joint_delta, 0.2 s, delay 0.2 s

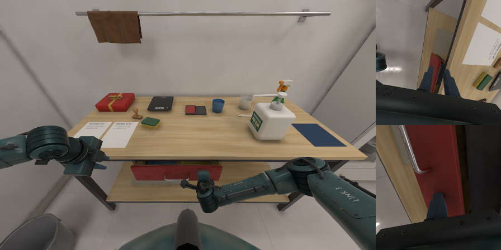R joints 60 23 -115 102 -2 -77 23, 457 -65 626, 78 1 -62, 62 0 78, 0. L joints 102 81 -112 133 65 -68 -32, 395 312 821, 40 1 -92, 92 0 40, 24. Torso joints 276. Base. Head 0 38. Camera 115 0 1216, 79 0 -62, 0 -100 0

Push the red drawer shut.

R502499504487504513497500 B500500500
